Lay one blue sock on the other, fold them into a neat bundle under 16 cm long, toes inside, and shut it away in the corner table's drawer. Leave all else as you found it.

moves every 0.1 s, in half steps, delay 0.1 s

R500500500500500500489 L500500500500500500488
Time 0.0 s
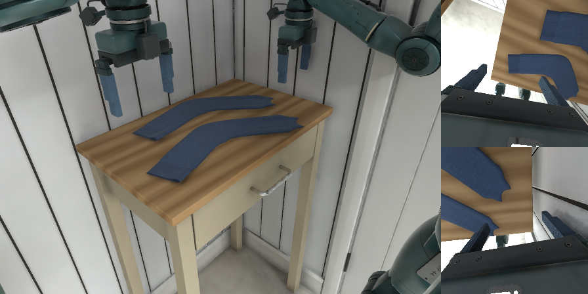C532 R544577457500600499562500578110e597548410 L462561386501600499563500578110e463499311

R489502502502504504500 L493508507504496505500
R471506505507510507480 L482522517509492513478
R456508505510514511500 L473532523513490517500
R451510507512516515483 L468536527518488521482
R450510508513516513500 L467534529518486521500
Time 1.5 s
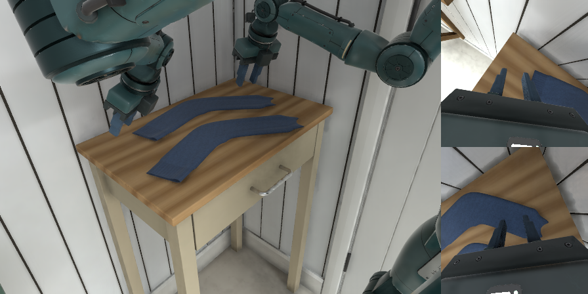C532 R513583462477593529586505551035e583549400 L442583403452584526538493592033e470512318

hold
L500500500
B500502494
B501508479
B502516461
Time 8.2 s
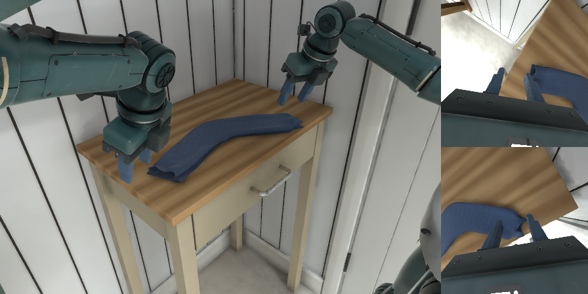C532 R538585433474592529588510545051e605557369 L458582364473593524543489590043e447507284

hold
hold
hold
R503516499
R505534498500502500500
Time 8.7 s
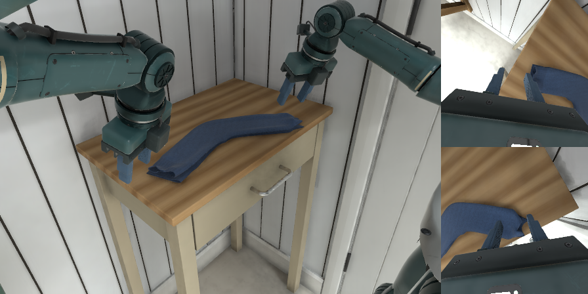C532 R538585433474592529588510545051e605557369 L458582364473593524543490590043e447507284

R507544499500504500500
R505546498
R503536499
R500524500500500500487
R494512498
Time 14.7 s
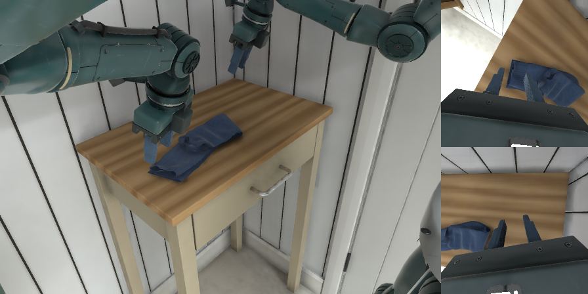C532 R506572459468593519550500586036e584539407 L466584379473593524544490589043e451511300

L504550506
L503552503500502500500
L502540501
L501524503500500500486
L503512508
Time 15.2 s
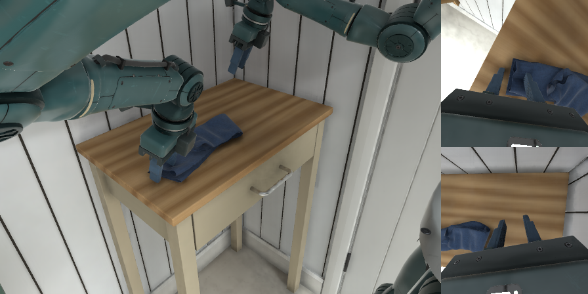C532 R506573458468593519550500586036e584539407 L467595380474593524545490589043e454517302

L506506511500500500473
L508506517e504498517
L506506516501500498490
L505506513500500500493
R500500500 L508506512500500500493
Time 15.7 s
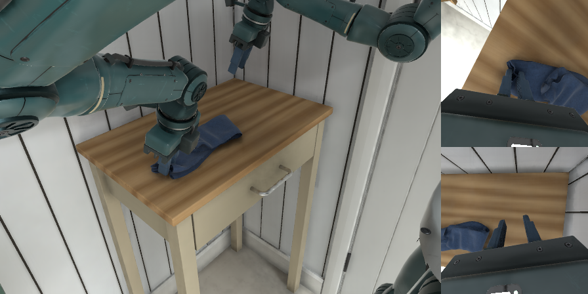C532 R506572458468593519550500586036e584539407 L468596384474593525545489589009e455517305

L506508507
hold
hold
L503490503
L508468512
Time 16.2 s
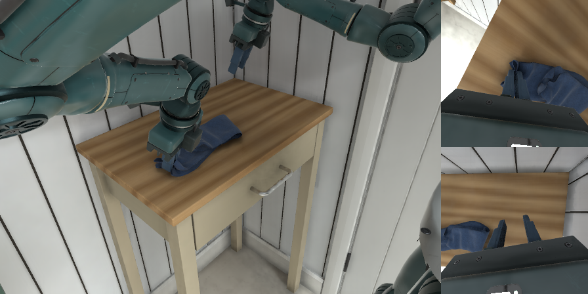C532 R506572458468593519550500586036e584539407 L469596385474593525545489589005e456517307

L513446530
L524434545
L533440560e513478560
L539454571
L548476575
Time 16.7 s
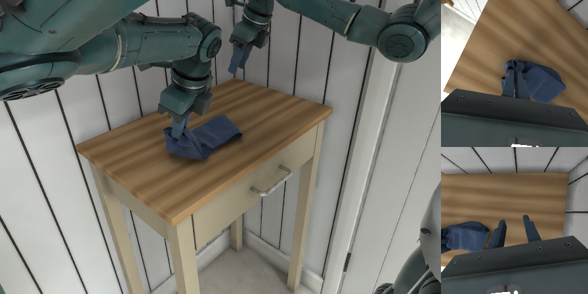C532 R506572458468593519550500586036e584539407 L475582397474593524545490589004e457513315

L553498575
L549514569
L539522560e553506555
L532528553
L524530545
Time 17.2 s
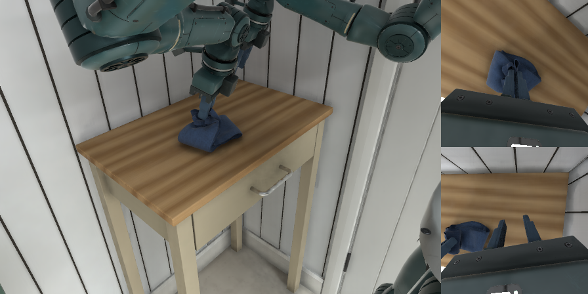C532 R506572458468593519550500586036e584539407 L487583414474594524545490589004e470514333

L521532537
L517526531500502500508
L512514523
L509504519502500501519
L508498517
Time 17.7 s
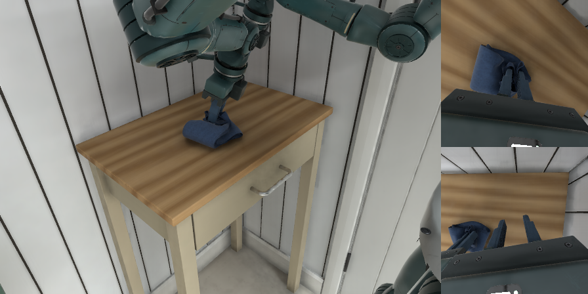C532 R506573458468593519550500586036e584539407 L492589423474594524546490588012e482517342

L508498517500500500515
L508498517
L509498515
L505500509
hold
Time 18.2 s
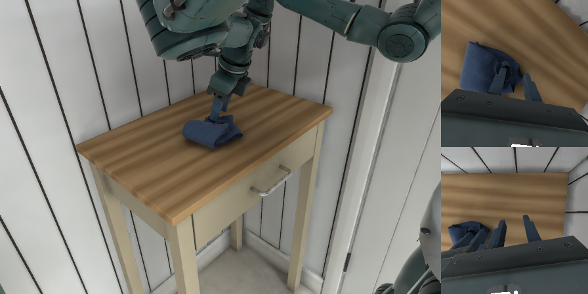C532 R506573458468593519550500586036e584539407 L494589428474593524545490589036e487516345

hold
hold
L500480500
L497458497501500498507
L483444480501500492500e442478477
L470444459504502486516e416480453
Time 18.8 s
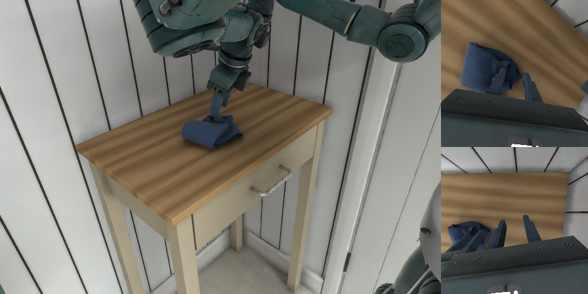C532 R506573458468593519550500586036e584539407 L494585428474594524545489589041e485515345

L455464437504502480500e407492428
L451488427504504476512
L455502433503504477500
L466504448503502484500
L479502472
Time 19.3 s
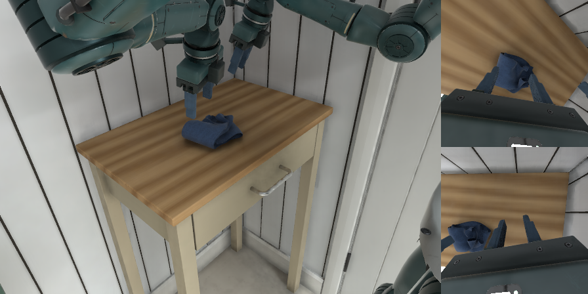C532 R506572458468593519550500586036e584539407 L484577414490595528545479587064e463513326

hold
hold
hold
R502506494495512507500 L501526503501504498500
R506510487488524512500 L504552506501508498500
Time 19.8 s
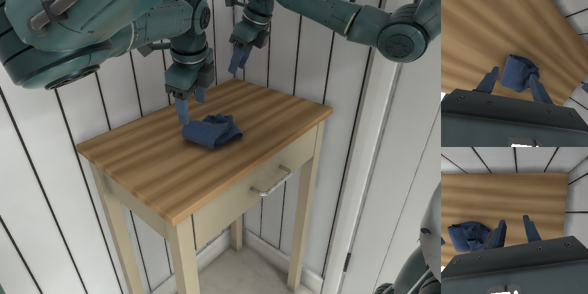C532 R506573458468593519550500586036e584539407 L481577409495596529544476586064e461514322

R506512485485530515500 L506570507500508500500
R506510485484530517500 L505570509499506502500e524522515
R506512485487530516500 L503556503500504500500
R508512486485530515497 L501534503500502500487
R508512486485530515500 L503518503
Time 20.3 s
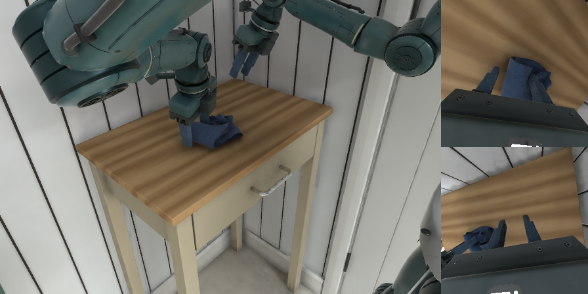C532 R508575455460590516568516572036e587545401 L482592411497596529549476584064e466520324

R506512487487530516500 L507508509500500500480
R507512488487530516500 L507506514
R507512488485530515500 L508506512500500500490
R508512486485530515500 L508506512500500500490
R506512487485530515500 L506506511500500500490
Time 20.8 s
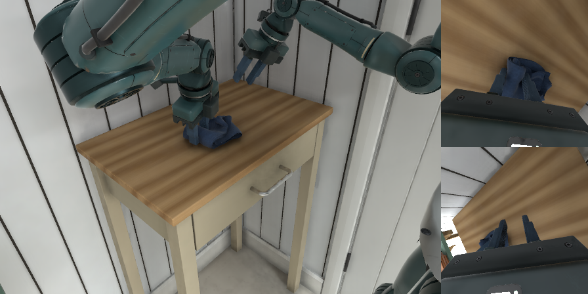C532 R510578452452586517581536546033e589550392 L483595413497596529549476584034e469521327

R506512487485530515500 L506504511500500500490
R507512490487530516500 L507504509497500501490
R507512490487530516500 L506504507497500501490
R507512488485530515500 L504502506500500500491
R507510488485530515500 L506490507500500500492
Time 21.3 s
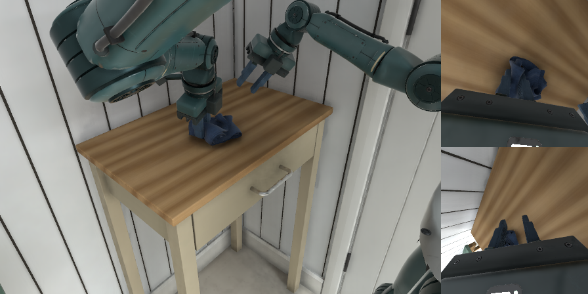C532 R512581448445581520584552516033e589554381 L485595416497596529549476584016e471521329

R507512488487530516500e510508465 L508472512498500499493
R507512488485530515500e519508471 L512446518498504499493
R509512489485530515500e523506477 L512426523500510500494
R509510489487530516500e521506476 L512412523499516497500
R509510489487530516497e516506472 L511408520497520497500
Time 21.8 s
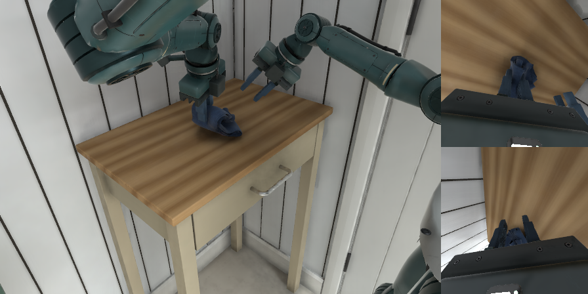C532 R514585444440576526574565482033e592556372 L487584420498596529552476582013e470516332

R507512488485530515500e519506476 L510416517497520497500
R509512489485530515500e527504483 L508438512499518497500
R509510489487528516500e524502480 L504466506
R509510489487528516500e518502477 L501488503500504500500
R505506493492518509500e511502485
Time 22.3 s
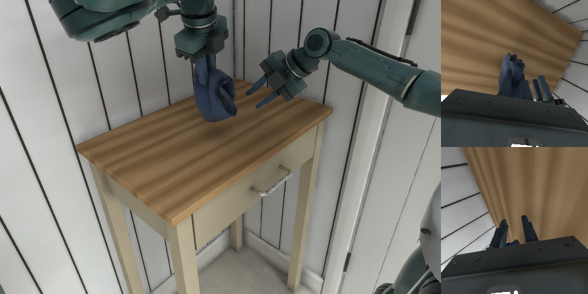C532 R516587441438571534554570454030e598557366 L489565424505596527563476574013e468507336

R501502498
hold
hold
hold
B497500500
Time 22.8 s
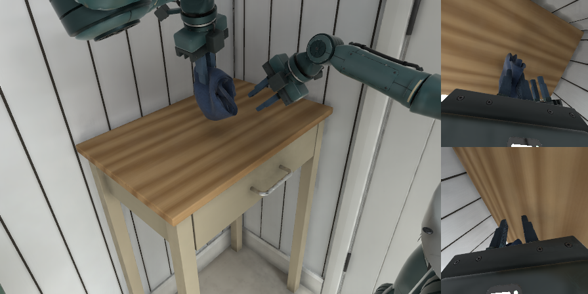C532 R517588440438569536548570447030e599557364 L489565424505596527564476573013e468507336

B487502498
B473506494
B459509491
B449511490
B444512489
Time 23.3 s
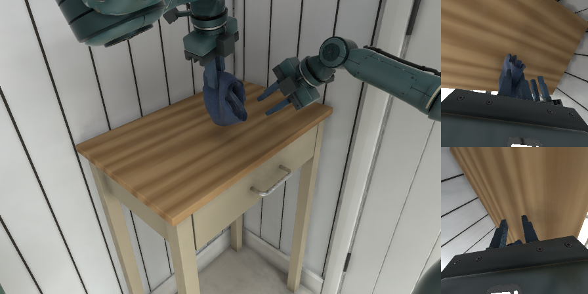C532 R524588432438569537547570446030e605557354 L496565416506596527565476572013e474507328

B445512489
L500500500 B451510490
B462508492
B476505495
B491502498
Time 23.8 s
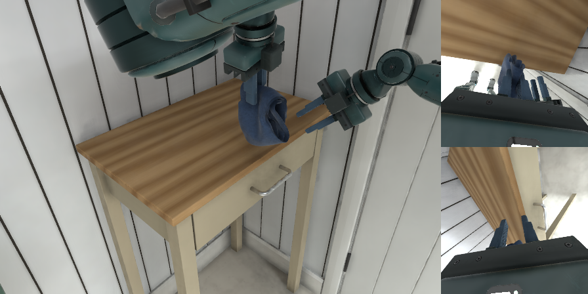C532 R543588409440569540545571445030e621557328 L515565394506596527567476570013e488507307

hold
hold
hold
hold
hold
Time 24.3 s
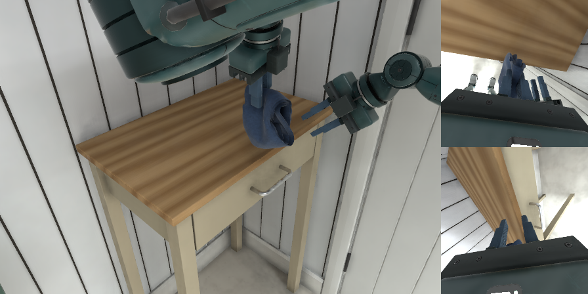C532 R544588408440569540545570445030e622557326 L516565392507596527568476570013e489507306

hold
hold
R492526487500492506500
R482554472500482511500
R478578462501476515500
R474586459501472520500
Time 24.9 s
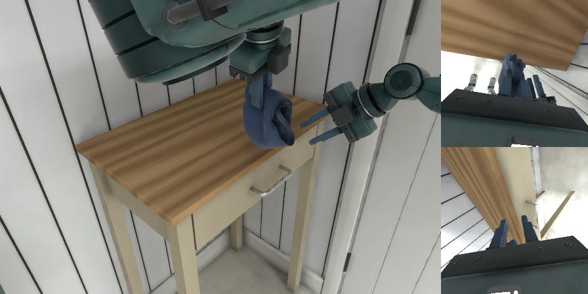C532 R542594404435567535545572447030e625558326 L516565392506596527568476570013e489507306

R472588460500474517500
R469582469501478515500
R460562488501486509500
R458544504
R461528507
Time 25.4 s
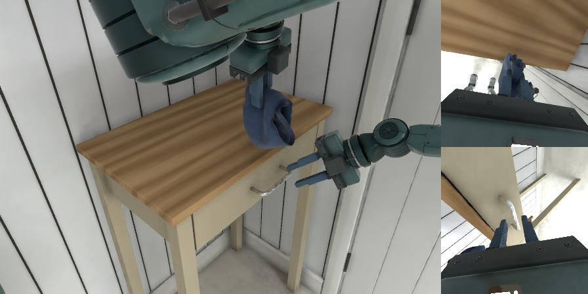C532 R535614396420557521544579457030e628557337 L516565392506596527568476570013e489507306

R473520505500500500470
R483510505
R492504504
hold
hold
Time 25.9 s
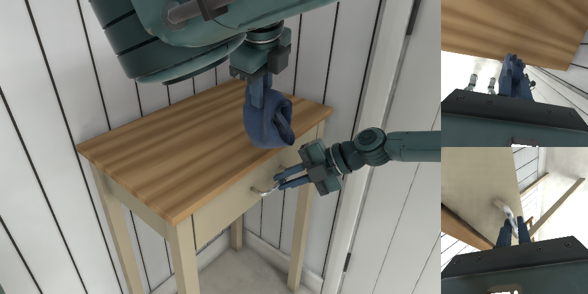C532 R527620398420556521544579458010e620555341 L516565392506596527568476570013e489507306

hold
hold
R510504489 L518502498
R521504478 L536504496
R540504459 L547502494
R554504445 L546502495
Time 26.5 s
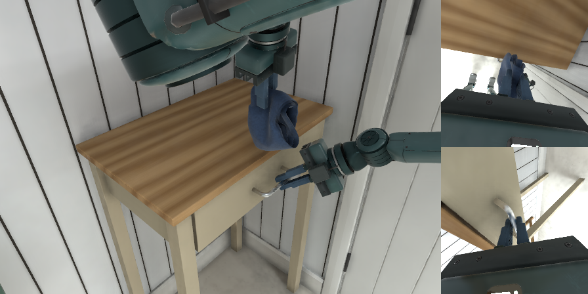C532 R528620396420556521544579458010e622556339 L519566392507596527568476570013e490508306

R563504438 L546502495
R563504438 L542502496
R564506436 L525502496
R563506438
R564506436
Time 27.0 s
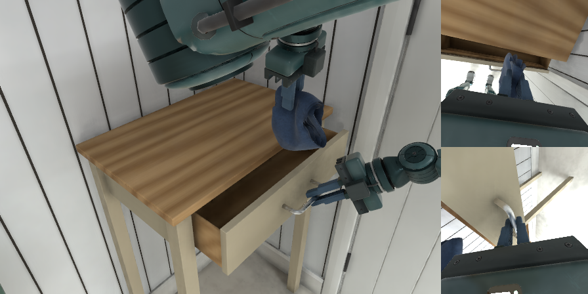C532 R544620382420556521544580458010e639557325 L530566391506596527568476570013e493510308

R564506436 L500500500
R560506439
R553506447
R531506467
hold
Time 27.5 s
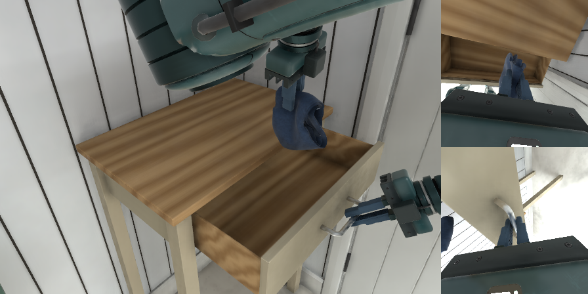C532 R559619367420555522544580458010e654552314 L530567391506596527568476570013e493510308

hold
R504506495
hold
L500502500
L500526500
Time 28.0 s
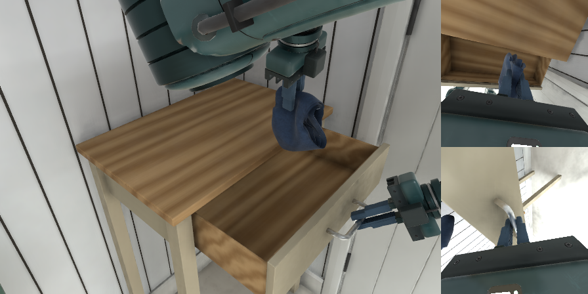C532 R560619366420555522544580458010e655552313 L530567391506596527568476570013e493510308

L498554499
L498578499
L499592497e521534495
L497600497e525534496
L495600496
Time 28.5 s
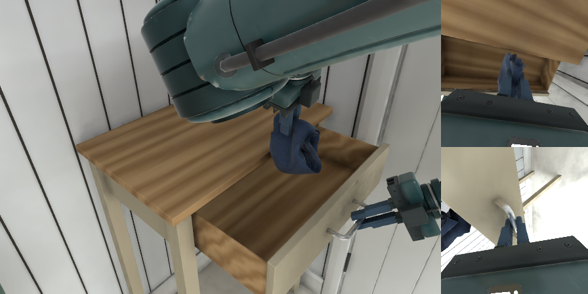C532 R560619366420556522544580458010e655552313 L530580390507596526567476570013e497516307

L490592488
L480582480
L472570473
L467560467
L466554464
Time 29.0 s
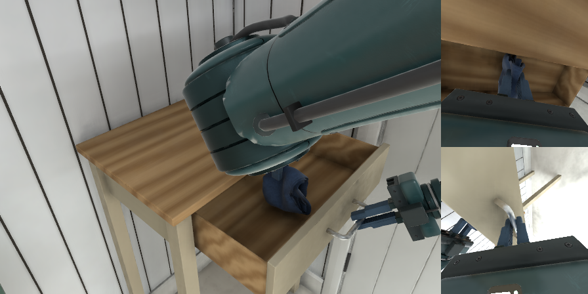C532 R560619366420556522544580458010e655552313 L526606386507596527567476570013e503526304

L467550467
L473544473
L477542475
L480538480e501508492
L482534481500500500510
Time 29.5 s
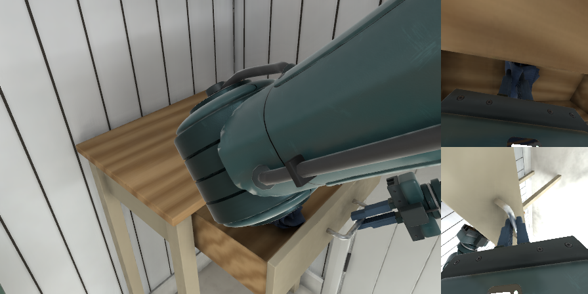C532 R560619366420556522544580458010e655552313 L518620378507596527567476570013e502531298

L484518486
L488504487500500500513
L489496490
L490494488500500500515
L489494490
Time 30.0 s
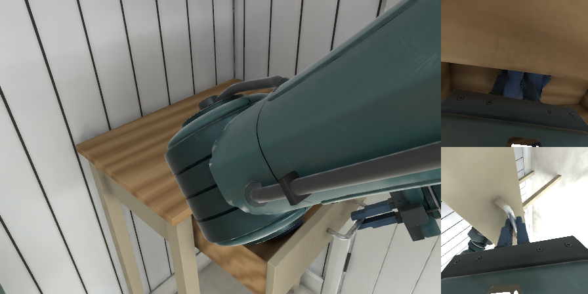C532 R560619366420556522544580458010e655552313 L514624374507596527567476570030e500532295

L491496490
L494498494
hold
hold
hold
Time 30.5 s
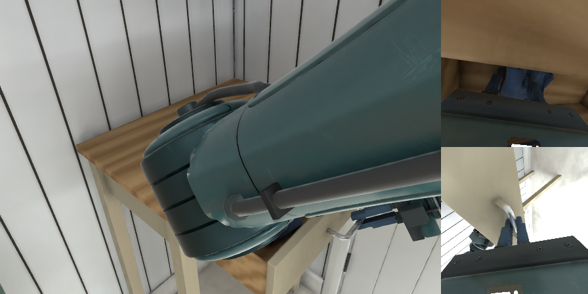C532 R560619366420556522544580458010e655552313 L512623372507596527567476570045e497532293

hold
hold
L501500503
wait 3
L493484495500500500503
L489466490500500500505
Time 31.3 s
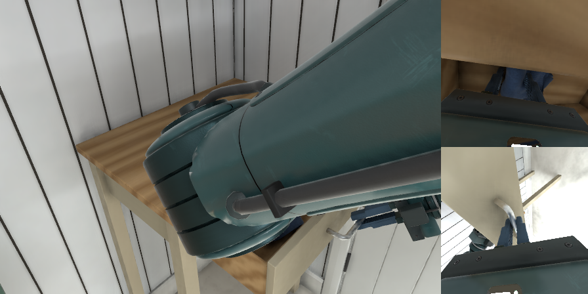C532 R560619366420556522544580458010e655552313 L512623372507596527567476570045e497532293

L484446486
L486428484
L488414487e448460479
L491410490
L493408491
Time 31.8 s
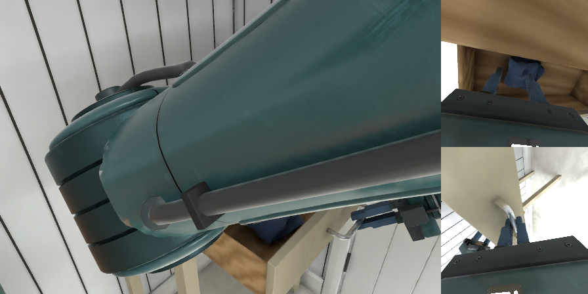C532 R560619366420556521544580458010e655552313 L508606369506596528567475570050e485525286

L493410491
L492420493
L493436495
L497466497498500499500
L498490499
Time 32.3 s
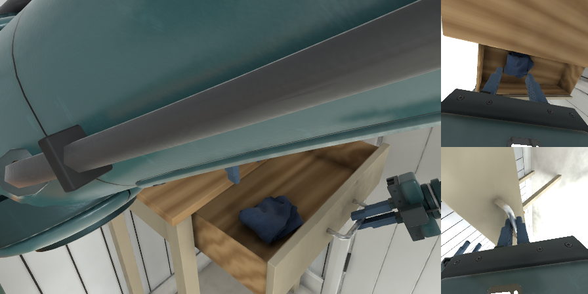C532 R560619366420556521544580458010e655552313 L506585366506596527567476570050e477516282

hold
hold
R482506515 L502500501
R461506537
R442506554
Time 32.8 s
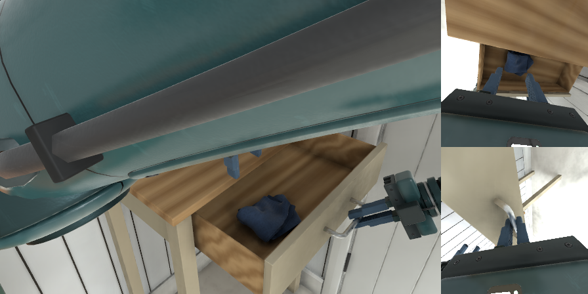C532 R559619367420556521544579458010e654552314 L506582366506596527567476570050e476516282

R438506560
R435506562
R438506560
R438504560
R438504559
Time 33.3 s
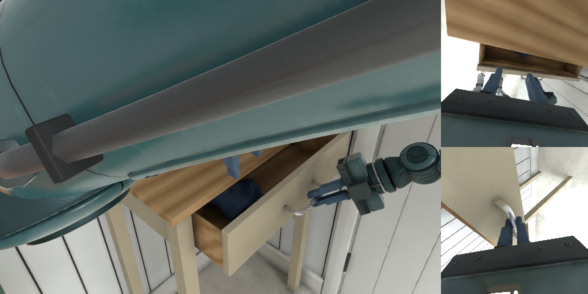C532 R541620384420556521544579458010e638557326 L506582366506596527567476570050e476516282

R445504552
R455504543
R468504531
R477504522
R481504517
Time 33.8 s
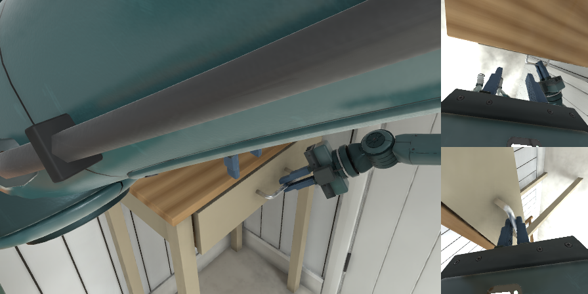C532 R529620396420556521544579458010e623556338 L506583366507596527567476570050e476516282

R484504515
R488504509
hold
hold
R497504501498500499518
hold
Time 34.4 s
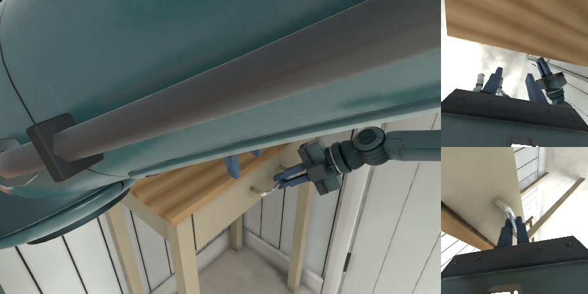C532 R527620398420556521544579458010e620555341 L506582366507596527567476570050e476516282

hold
hold
hold
hold
R510494497
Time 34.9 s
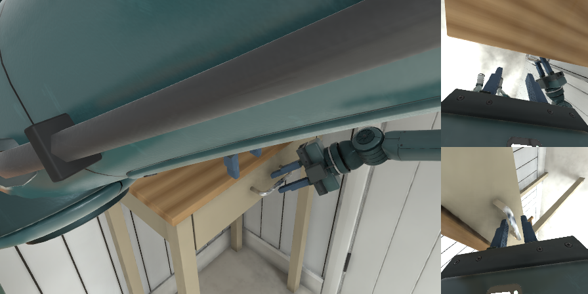C532 R526620398420556520545579457028e619555342 L506583366507596527567476570050e476516282

R527482491
R550474480
R570470466
R572472460
R561478460
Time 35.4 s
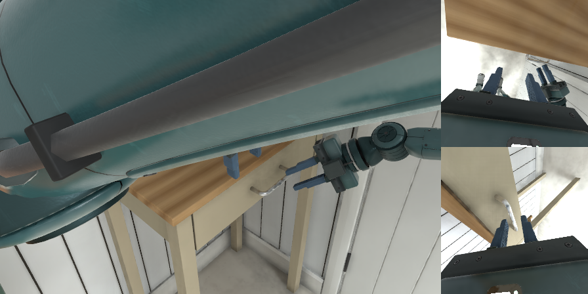C532 R536615394420557520545578457028e631557335 L506583366507596527567476570050e476516282

R539486474
R517494487
hold
hold
hold
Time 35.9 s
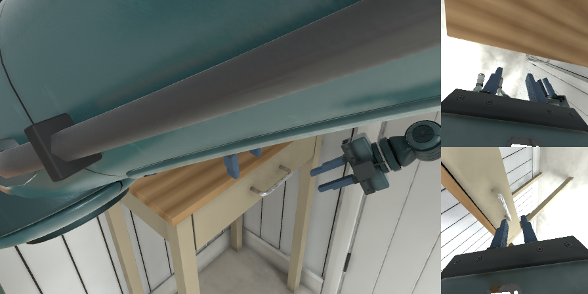C532 R546612388420556520545579457028e641556328 L506583366507596527567476570050e476516282

hold
hold
hold
hold
hold
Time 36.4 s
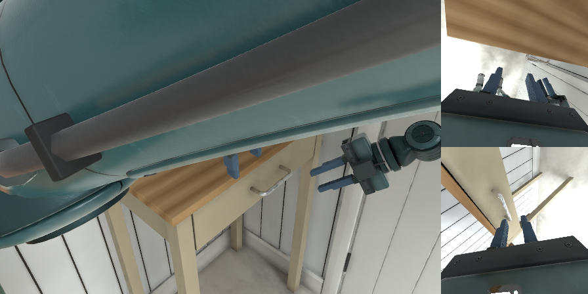C532 R546612388420556520545579457028e641556328 L506583366507596527567476570050e476516282

hold
hold
hold
hold
hold
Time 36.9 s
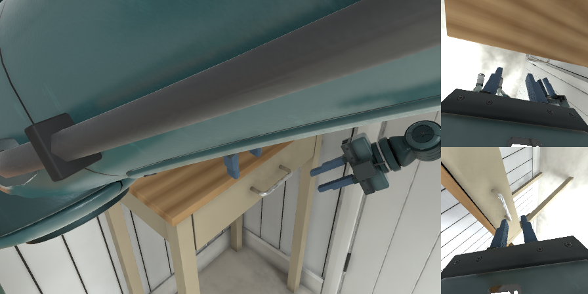C532 R546612388420556520545579457028e641556328 L506583366507596527567476570050e476516282

done
